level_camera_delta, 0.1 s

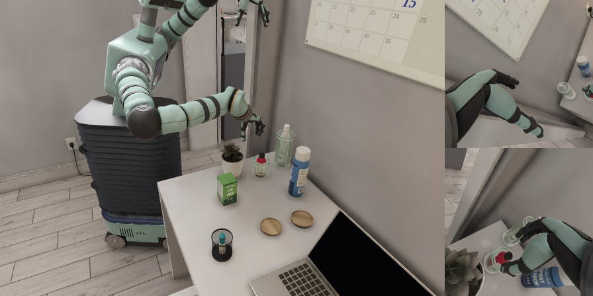R 107 522 884, 2 100 4, 80 -4 60, 54, tips 12 6 104, 18 73 106, 3 73 105. L 101 164 1040, 0 100 0, -100 0 5, 81, tips 13 10 103, 18 -89 104, 3 -89 105. Camera 703, 0 55 84, 100 0 0

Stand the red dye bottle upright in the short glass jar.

R480481502500500501501t500499500i500500500m500500500 L500500500500500500500
